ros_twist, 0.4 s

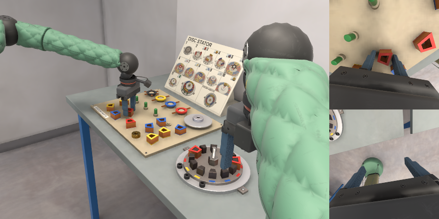R 586 -429 1124, 0 0 -100, 0 -100 0, 110. L 770 347 883, 0 0 -100, -88 -48 0, 46. Camera 245 -657 1437, 52 73 -44, 82 -57 2

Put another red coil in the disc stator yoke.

right_twist: {linear: {x: -0.001, y: -0.001, z: 0.000}, angular: {x: 0.00, y: 0.00, z: 0.00}}
right_gripper: {position: 0.110}
left_twist: {linear: {x: -0.001, y: -0.001, z: -0.001}, angular: {x: -0.01, y: -0.01, z: 0.00}}
left_gripper: {position: 0.000}
